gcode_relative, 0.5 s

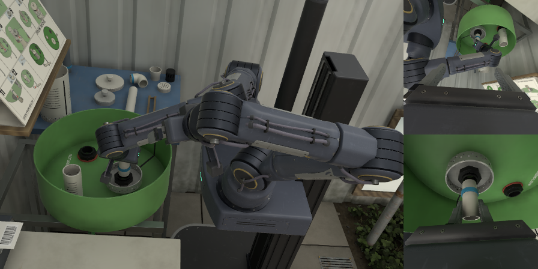R 416 38 874, -9 -58 -81, 99 -15 0, 32. L 274 272 1182, 26 -63 -73, 93 38 0, 110. Base. Camera 307 965 1749, -9 -77 -63, -99 1 13

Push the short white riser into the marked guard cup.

T1 G91 G1 X1.6 Y-0.3 Z-11.9 A-0.5 B-0.1 C-0.1 S18.7
